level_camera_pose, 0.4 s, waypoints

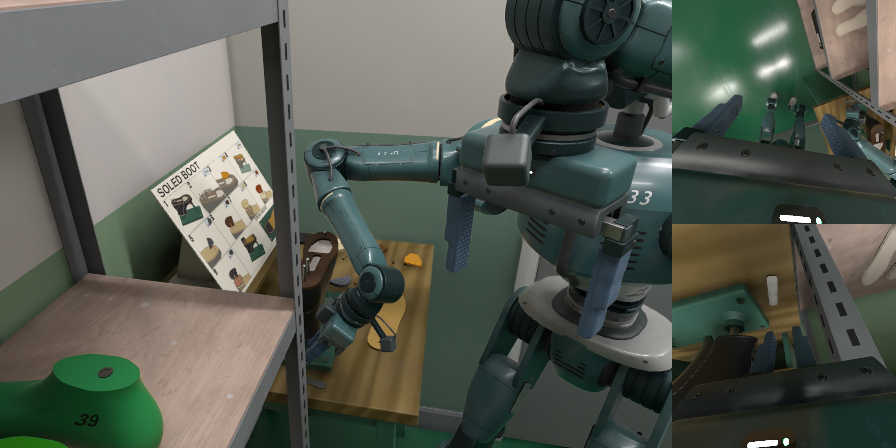R -51 640 732, -59 80 13, -22 0 -98, 24. L 147 232 343, 0 100 0, -66 0 76, 110. Base. Camera 730, 0 45 89, 100 1 0
R487660433441580513478500402024 L537558336500600500434500576110 B500500500

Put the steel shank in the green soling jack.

R487671434440575528456499410024
